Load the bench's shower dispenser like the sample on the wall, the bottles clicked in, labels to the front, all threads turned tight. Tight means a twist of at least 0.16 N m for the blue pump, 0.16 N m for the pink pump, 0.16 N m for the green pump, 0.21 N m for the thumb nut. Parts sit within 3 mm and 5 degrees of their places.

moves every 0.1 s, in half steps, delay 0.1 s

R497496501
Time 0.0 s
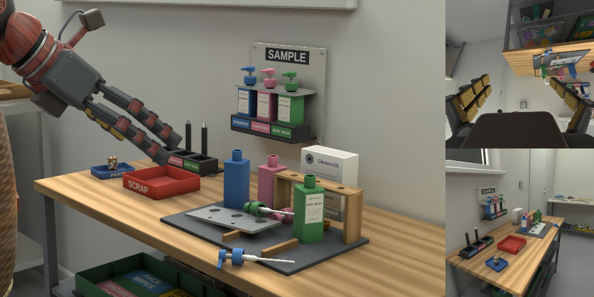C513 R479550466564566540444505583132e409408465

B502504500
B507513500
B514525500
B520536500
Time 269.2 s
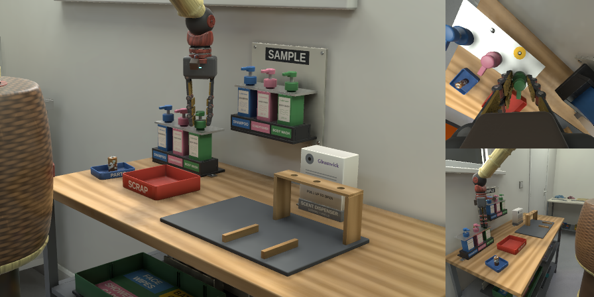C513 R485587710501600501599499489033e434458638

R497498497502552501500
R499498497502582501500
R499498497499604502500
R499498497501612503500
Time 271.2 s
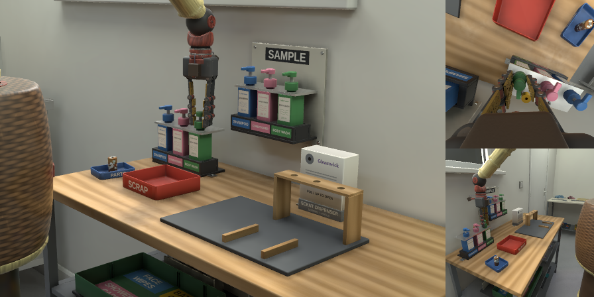C513 R484588710500600500409500542033e434459638

hold
R499498497500498500513
hold
hold
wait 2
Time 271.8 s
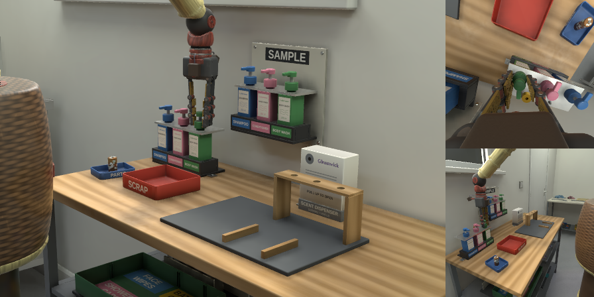C513 R484588710500600500409500542033e434459638

hold
R498494495
hold
R498484495
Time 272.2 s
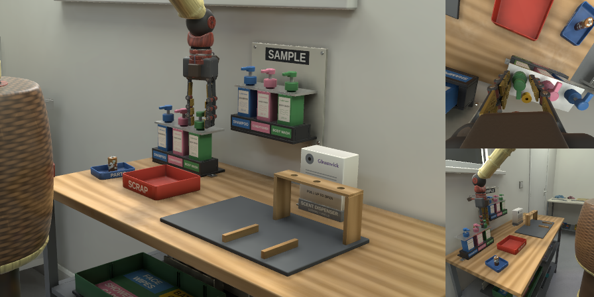C513 R484588710500600500409500541046e434459638

R499468497
R501450498
R499438497
R499448497500486500500
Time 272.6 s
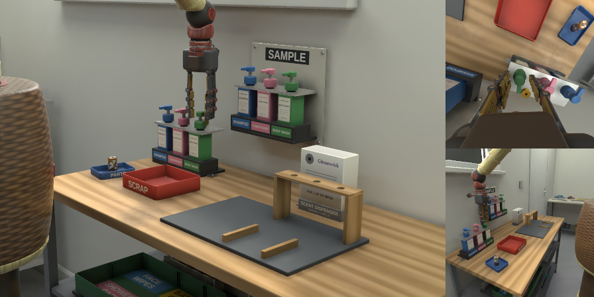C513 R484581710500600500409500541046e433455637

R499472497500462500500
R498494495500432500500
R499496497500406500500
R499496497500392500500
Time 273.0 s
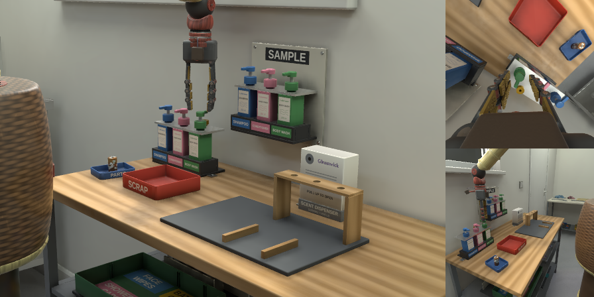C513 R484576710501600500400501495046e432452636

R499496497500386500500
R500494496502386501500
R500494496502386501500
R500496496501386498500
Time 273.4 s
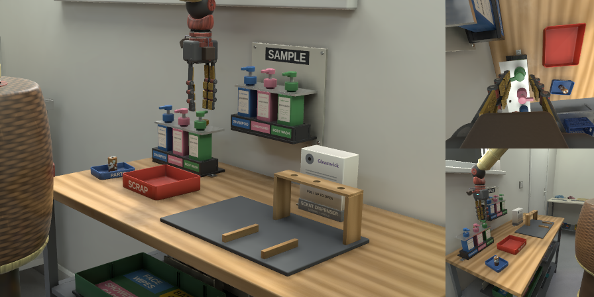C513 R485576710500600501431501428046e432452636

R497498497501386498500
R496496498500386500500
R499496497500386500500
R500496496500386500500
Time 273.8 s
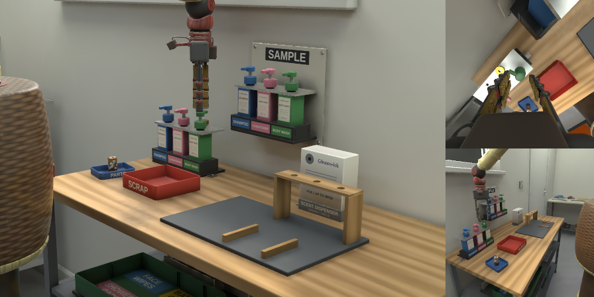C513 R484576710501600501510501400046e432451636

R500496496500386500500
R499496497501386498500
R499496497501386498500
R497494497500398500500
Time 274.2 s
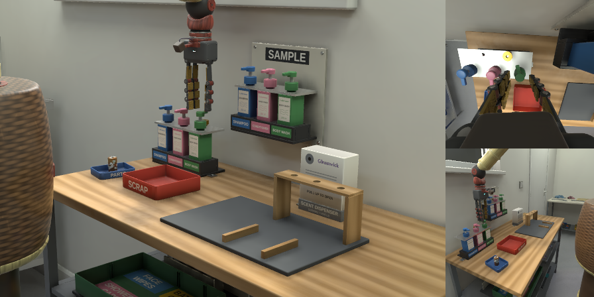C513 R484576710501600501588500452046e432451636

R499496497500418500500
R500512496500446500500
R500540496
R498554495500496500500
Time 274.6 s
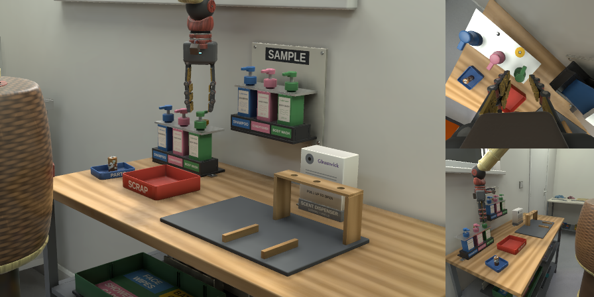C513 R484578710500600501600500492046e433452636

R499546497
R499524497503500499480
R498508495
R498498495
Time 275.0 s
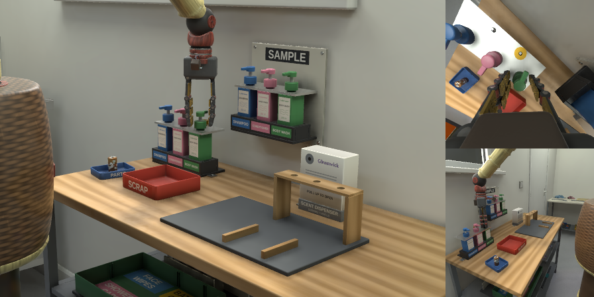C513 R485588710500600501600500492046e434459638

hold
hold
hold
R498496499500512500500
